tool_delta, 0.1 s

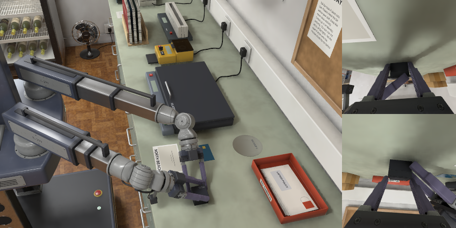R 108 941 686, 82 53 19, -23 0 97, 58. L 93 970 715, 17 65 -74, 98 0 22, 49. Camera 986, 0 66 75, 100 0 0

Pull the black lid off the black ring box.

R502500502500501500500 L500500500500500500490
